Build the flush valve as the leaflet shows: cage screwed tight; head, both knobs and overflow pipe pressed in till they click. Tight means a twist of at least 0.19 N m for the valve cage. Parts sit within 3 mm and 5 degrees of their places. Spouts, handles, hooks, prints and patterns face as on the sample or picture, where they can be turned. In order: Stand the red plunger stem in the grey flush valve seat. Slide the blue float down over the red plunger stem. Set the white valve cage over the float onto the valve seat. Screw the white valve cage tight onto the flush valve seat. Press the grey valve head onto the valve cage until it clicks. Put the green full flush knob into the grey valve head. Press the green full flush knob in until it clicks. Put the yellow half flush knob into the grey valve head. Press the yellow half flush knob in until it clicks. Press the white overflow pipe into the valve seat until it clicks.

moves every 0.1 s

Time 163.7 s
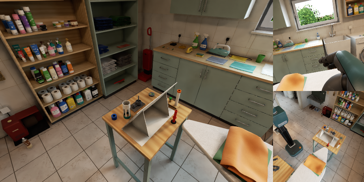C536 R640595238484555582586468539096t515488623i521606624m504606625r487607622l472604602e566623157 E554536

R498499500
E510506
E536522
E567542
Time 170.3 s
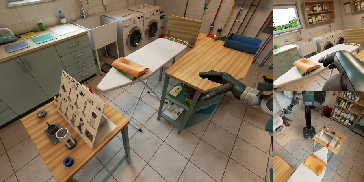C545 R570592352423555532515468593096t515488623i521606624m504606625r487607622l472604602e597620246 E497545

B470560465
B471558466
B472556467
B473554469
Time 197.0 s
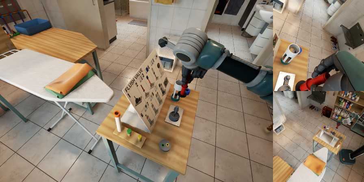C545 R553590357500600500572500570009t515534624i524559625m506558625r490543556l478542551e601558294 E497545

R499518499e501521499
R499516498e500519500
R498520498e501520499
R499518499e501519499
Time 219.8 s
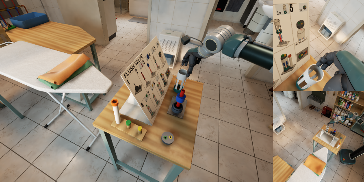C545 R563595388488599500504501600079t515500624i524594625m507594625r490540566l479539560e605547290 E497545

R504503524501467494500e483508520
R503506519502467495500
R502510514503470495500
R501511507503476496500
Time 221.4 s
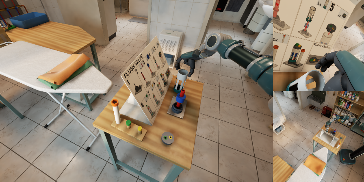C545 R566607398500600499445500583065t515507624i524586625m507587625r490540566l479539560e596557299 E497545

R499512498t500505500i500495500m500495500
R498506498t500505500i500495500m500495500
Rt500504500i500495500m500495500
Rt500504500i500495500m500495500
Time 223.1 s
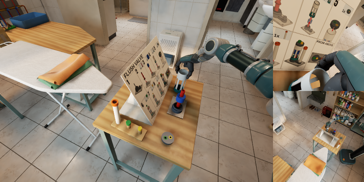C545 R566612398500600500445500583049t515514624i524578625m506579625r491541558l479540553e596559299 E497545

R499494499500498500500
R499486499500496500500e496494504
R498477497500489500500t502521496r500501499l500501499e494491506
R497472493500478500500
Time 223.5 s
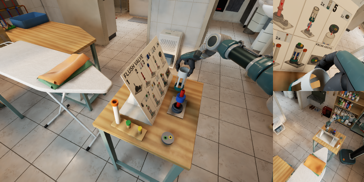C545 R566608398500600499441500581049t514514624i524578625m506579625r490541557l479541552e595556300 E497545

R495471487500471500500
R494474479500468500500
R492475473500466500500
R492475471499466500500
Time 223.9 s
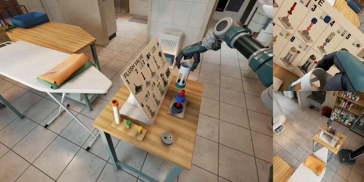C545 R563595390500600500409500542049t514514624i524578625m506579625r490542556l478542551e592554302 E497545

R492475472499466500500
R491475472499466500500e486489508
R491475472499466500500e485486509
R491475472499466500500e485486507
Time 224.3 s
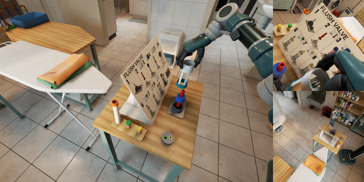C545 R560584379500600500400500492049t514514624i524578625m506579625r490542556l478542551e588550305 E497545

R492476471499467500500
R492476471499467500500
R492477474499469500500e488480504
R492481478499473499500e489466499
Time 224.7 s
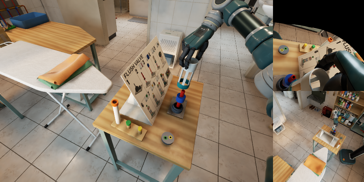C545 R557575368499600500416499446049t514514624i524578625m506579625r490542556l478542551e584543306 E497545

R493483480499477499500e488458496
R495488481499478500500e484457497
R496496485499476500500e477463498
R497503488499476500500e474470500
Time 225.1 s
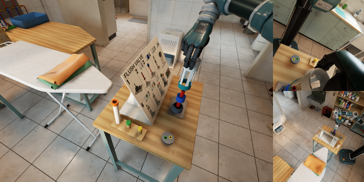C545 R555570361500600500440500420049t514514624i524578625m506579625r490542556l478542551e578525304 E497545

R499514492499482500500
R500526495500490500500
R501527497500496500500e507518505
R500518498e506516504
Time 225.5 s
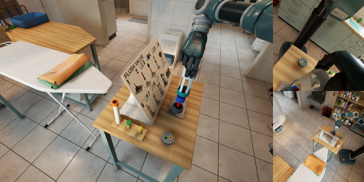C545 R555578359500600499456499410049t514514624i524578625m506579625r490542556l478542551e577524305 E497545

R499508498e503510503
R498502498
hold
hold
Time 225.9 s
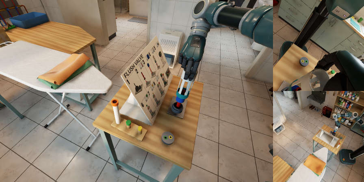C545 R555581359500600499455499410049t514514624i524578625m506579625r490542556l478542551e578526305 E497545

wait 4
R499500499
hold
hold
hold
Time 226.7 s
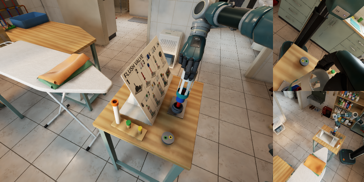C545 R555581359500600499455499411049t514514624i524578625m506579625r490542556l478542551e578526305 E497545

R499506499
R499514501501499499500e503515504
R499522501e507523505
R499527499501500500500
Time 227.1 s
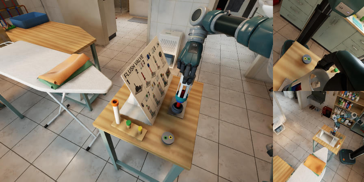C545 R555588360501600500456500410049t514514624i524578625m506579625r490542556l478542551e579532306 E497545

R499529498
R499528498
R499524499
R499519499500502500500
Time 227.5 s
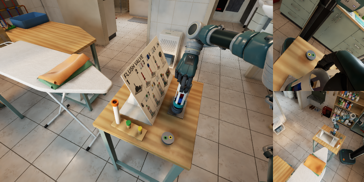C545 R555600360501600500456501410049t514514624i524578625m506579625r490542556l478542551e581538307 E497545

R499512498500511500500
R498507498500522500500
R499503498501533500500e525510487
R499501500501540500500
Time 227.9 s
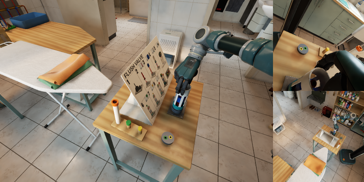C545 R555603360501600500426501433049t515515624i524578625m506579625r490542556l478542551e588541304 E497545

R499502500501548500500e538510472
R498503500501555499500
R499503500501558500500
R499503500501557500500
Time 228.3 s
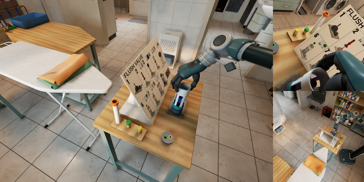C545 R555603360501600499400501507049t516515624i524578625m507579625r490542556l478542551e604543290 E497545

R499503501501552500500
R499503501501546500500e517492472
R500503501501542499500
R500503500501538499500
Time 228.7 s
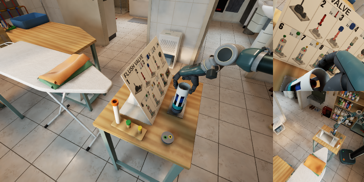C545 R554603361500600499426501568049t516514624i524577625m507578625r490542556l478542551e612539278 E497545

R500503500501534499500
R500503500501533499500e502495494
R500503500501534499500e502506499
R500503501501536499500e502514503
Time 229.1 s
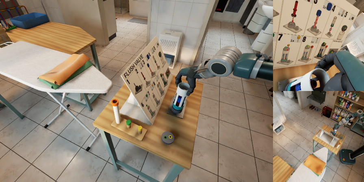C545 R554603360500600500468500595049t515513624i524577625m506577625r490542556l478542551e613538276 E497545

R500503501501538500500e499518509
R500502501500544499500e493517518
R501502501500552499500i499491499m500492499r500501499
R501502501501557499500
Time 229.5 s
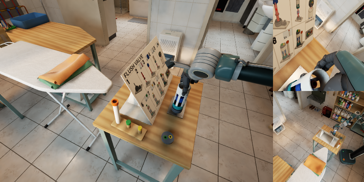C545 R554603360499600499536501593049t514513624i524576625m506577625r490543556l478542551e610543283 E497545

R500502501501558499500e467493540
R500502501501558499500e461488540
R501502500500558498500
R501502500500558498500t506523497i499492499m500492498e461498533
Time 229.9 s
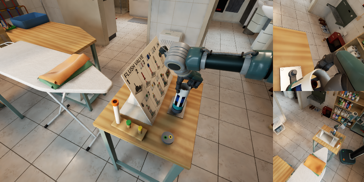C545 R555603361499600500594501534049t512513624i524576625m506578625r490543556l478542551e596539298 E497545

R500502499500558499500e460492528
R500501499499558499500e459484523
R500500499499558499500t508522497m500491498e463489519
R500499499500550499500e472493513
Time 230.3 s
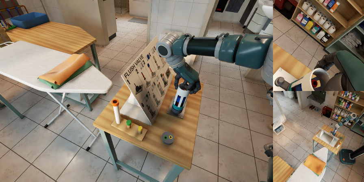C545 R555603360499600500592501461049t512514624i524577625m506579625r490543555l478542551e580535308 E497545

R500498499500538499500
R500498500500523499500e489500505
R500499500500510499500i498489498m500489497
hold
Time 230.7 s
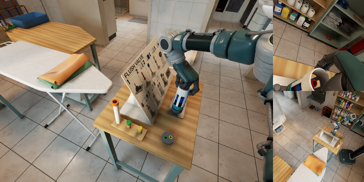C545 R555603360500600501571500429049t514515624i524578625m506579625r490543555l478542551e575534310 E497545

hold
R499499499500500500500
hold
hold
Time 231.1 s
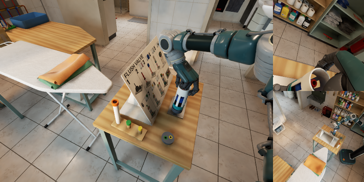C545 R555603359499600501571501429049t516515624i523578625m506579625r490543555l478542551e575534309 E497545

hold
R500499500500486499500t502516498i499491499m500492498
R500499501500471499500t501505500i500497500m500497500
R500499501499459499500t500499500i500501500m500501500
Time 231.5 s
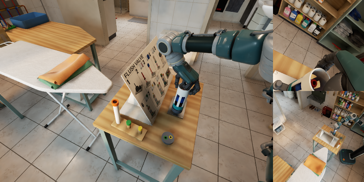C545 R555603360500600501587501451050t515514624i523578625m506579625r490543555l478542551e576532308 E497545

R500499500499451499500t500499500i500501500m500501500e515486487
R501499499499446500500t500499500i500502500m500502500
R500499498499445500500t499498500i500503500m500502500
R500499497500446499500t499495500i500506500m500506500r500499501l500499501e537503475
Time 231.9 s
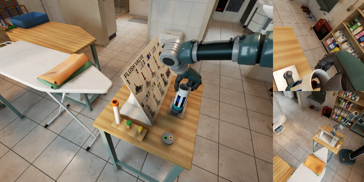C545 R555603360499600500598501518055t516511624i523580625m506581625r490543555l478542551e586528301 E497545

R499498498500446499500t499495500i500506500r500499502
R499499498499446500500t499496500r500499505l501498505e543519468
R499499499500446500500t499499500r500499504l501499504
R500500499500446500500r500499506l501498504
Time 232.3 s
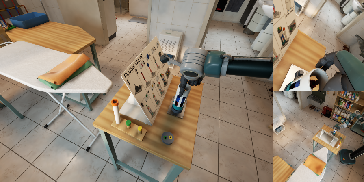C545 R555603360500600499547501588065t515506624i523586625m506586625r490541560l479540555e603534288 E497545

R499499499500446500500t500501500r500499505l500500504
R499499499500451500500r500499505l500500504e523514470
R499499499500456500500r500500502
R499499499500459500500r500500501
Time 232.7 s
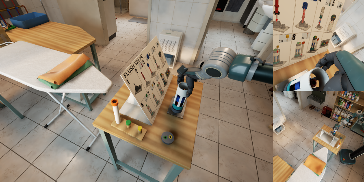C545 R555603360501600499478501597065t515507624i523586625m506586625r490540565l479539559e613540276 E497545

R500500499500461500500
R500500499500463501500
R498499499500463501500e501517504
R498499499500462500500e498522510
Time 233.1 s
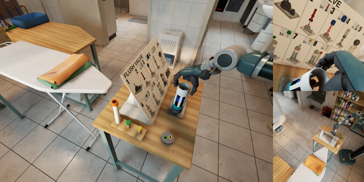C545 R555603360500600500430500571065t515507624i523586625m506586625r490540566l479539560e615545275 E497545

R499500499500460500500e494525516
R499500499500455500500
R499500498500450500500
R498499499500447501500
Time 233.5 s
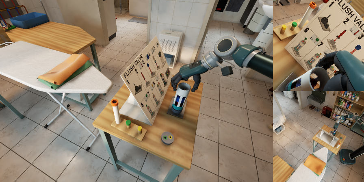C545 R555603360501600500402501520065t515507624i523586625m506586625r490540566l479539560e610552284 E497545

R498499499499445500500
R499499499499445500500e461498541
R499499499500446500500
R500498499500446499500e458495534
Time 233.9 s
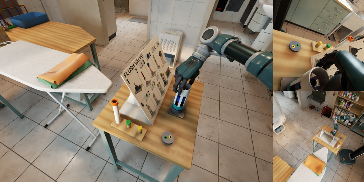C545 R555602359499600500424499435065t515507624i523586625m506586625r490540566l479539560e595552300 E497545

R500499498500446498500
R499499499500453498500e466493522
R500499499499463499500e473484514
R501498499500478499500
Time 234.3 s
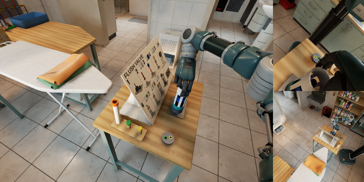C545 R555603359499600500477499403065t515507624i523586625m506586625r490540566l479539560e582549309 E497545

R500498499500491499500
R500500498500498499500
hold
R499500499t500501500i500499500m501499500
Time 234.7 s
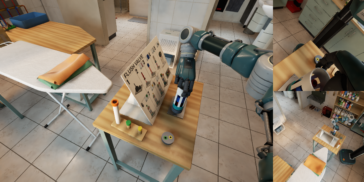C545 R555603359500600500481500402065t515507624i523586625m506586625r490540566l479539560e580548309 E497545

Rt500505500i500495500m501495500
R498499499500501499500
R499499498500502500500t500505500i500495500m500495500
R499499498501502500500t500504500i500495500m500495500
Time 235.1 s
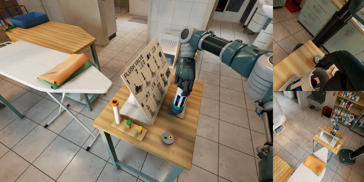C545 R555603359500600500479500402055t515512624i523581626m507582625r490540566l479539560e580548309 E497545

R499500499501502500500t500504500i500495500m499500500
R499500499500503500500t500504500i500501500e498499501
R499500499500506500500t500502500i500499500m500498500e499497501
R499499499500510500500t501509499i500495499m500494499r500500499l500500499
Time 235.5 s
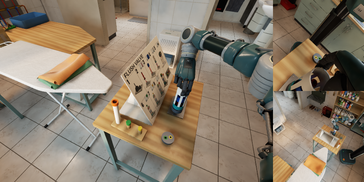C545 R555603359500600500472500404052t515514624i524581626m506582626r490540566l479539560e581547309 E497545

R499499499501521500500t501516498i499489499m500490498r500500497l501500497
R499500499501532500500t502519497i499488499m500489498
R499500499501543500500t501520497i499487499m500488498r500500497
R499500499501551500500r500500497l500500498e536502474
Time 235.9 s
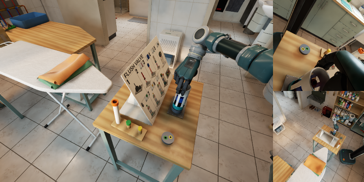C545 R555603360501600500428501431049t516516624i525579626m507580625r491540562l479539557e589548304 E497545

R499500499501555500500i498488498l500500498
R499500499501556500500r500500497l500500498e539496463
R499500499501556500500r499500497l501501498
R499500500501556500500
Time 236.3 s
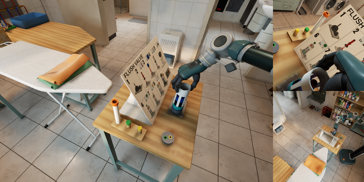C545 R555603360501600500400501507049t515515625i524579625m507579625r490540559l479540554e606547289 E497545

R500500500501552500500t502520496r500501498l500501498e525494464
R500500500501545500500
R500500500501540499500e511487478
R500500499501530499500t500521496r499501499l500501499
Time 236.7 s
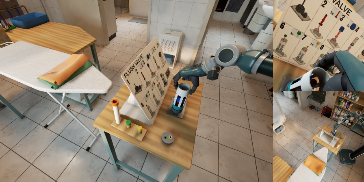C545 R555603360500600500425500566049t517515624i524578625m507579625r491541557l479541552e614543277 E497545

R500500499501519500500
R500500500500513500500
R500499500500512500500i499490499r500501499
R500499500500511499500
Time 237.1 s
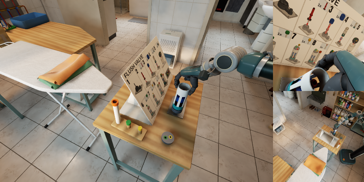C545 R555603360500600500439500580049t517515624i524578625m507579625r490542556l478542552e615542275 E497545

R500500500500511499500
R500500500500512499500
R500499500501512500500
R500499500500512500500
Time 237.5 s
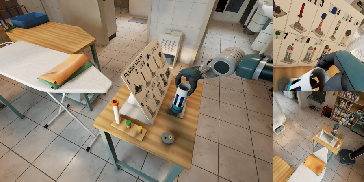C545 R555603360500600500452499588049t517515624i524578625m507578625r490542556l478542551e615540274 E497545

R500500499500517499500e500506502
R500500500500528499500e500511504
R500499500500537499500e496508510
R500499500500544499500
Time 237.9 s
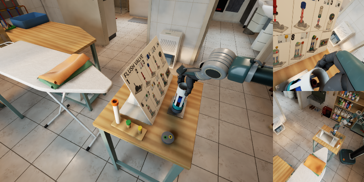C545 R555603360500600500496500600049t517514624i524578625m507578626r490542556l478542551e614543276 E497545

R500500500501550499500
R500499500501553499500
R500499500501555499500e469490538
R500499500500557499500e464489539
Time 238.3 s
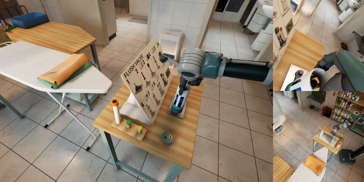C545 R555604360499600500568500573049t515514624i524577625m507578626r490542556l478542551e604540289 E497545

R501499500500557499500
R500499500500556499500e463501533
R500499499500556499500e462495528
R500499499500557499500e460487524
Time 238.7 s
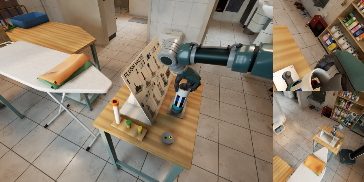C545 R555604360500600501600500509049t513514624i524577625m507578626r490542556l478542551e589538303 E497545

R500499499500557499500e463489520
R500499498499551500500t505522497i499492499m499491498r500501499l500500499e470492515
R500499499499540500500
R499499499500526500500t506523496
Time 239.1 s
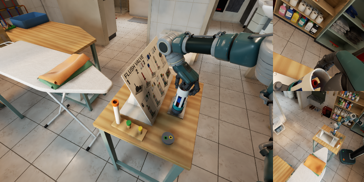C545 R555604360500600500577500437049t513514624i524577626m506579626r490543555l478542551e577535309 E497545

R499499499500512500500
hold
Rt506522496m500490497
hold
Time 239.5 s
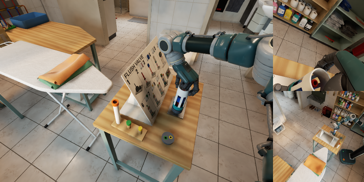C545 R555604360501600501573500432049t514515624i524578626m506579626r490543555l478542551e576536310 E497545

R499499499500500500500
hold
hold
hold
R499499499499487500500t504513498i499494499m500494498e497489498
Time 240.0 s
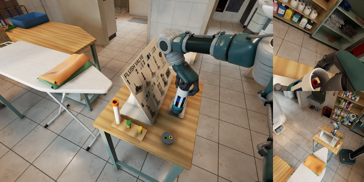C545 R555604360501600501574500432049t514515624i524578626m505579625r490543555l478542551e576536310 E497545

R500499499499472500500t501502500i500499500m500499500
R500499498499459500500t499499500i500501500m500501500e510485490
R500499498498450500500t499499500i500501500m500502500
R500499497498446500500t499499500i500502500m500503500
